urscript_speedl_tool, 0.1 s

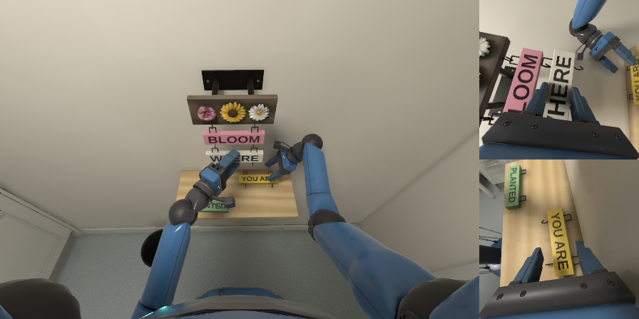R 130 745 503, -61 79 -1, -1 0 100, 64. L -17 520 397, 59 0 81, 0 100 0, 44. Base. Head 0 53. Camera 1679, 0 80 61, 100 0 0

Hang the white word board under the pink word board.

speedl(in_tool([0.000, 0.000, 0.000, 0.00, 0.00, 0.00]), a=5) # right
rq_move(81) # right
speedl(in_tool([-0.020, 0.011, 0.030, 0.00, 0.00, 0.00]), a=5) # left
rq_move(162) # left
set_base([0.000, 0.000, 0.00])
set_head([0.00, 0.00])
